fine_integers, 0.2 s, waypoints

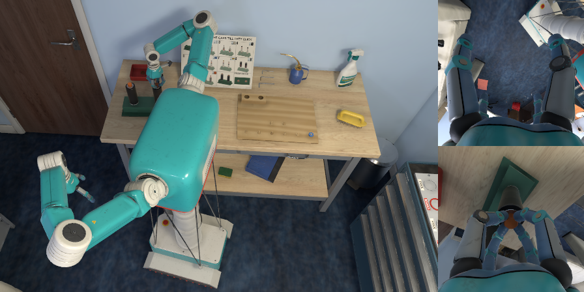R 288 -465 192, 0 0 -100, 0 100 0, 16, tips 0 -15 122, 15 0 121, 0 15 122, -15 0 121. L 291 308 392, 0 1 -100, 1 -100 -1, 126, tips 0 73 123, 73 0 123, 0 -73 123, -73 0 123. Base. Camera -327 734 1552, 12 -55 -83, -97 -26 3
28817,-46460,19236,-3,31402,-3,1587,0,-1477,12181,1460,0,12068,0,1451,12191,-1462,0,12073,29103,30766,39167,-31347,-148,-58,12610,0,7272,12312,7279,0,12309,0,-7279,12308,-7279,0,12309,0,0,0

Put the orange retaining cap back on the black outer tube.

28787,-46423,19173,-8,31397,-10,1813,0,-1639,12183,1628,0,12075,0,1627,12201,-1645,0,12089,29096,30770,39165,-31348,-149,-53,12610,0,7274,12311,7281,0,12307,0,-7280,12308,-7280,0,12308,6,1,-1
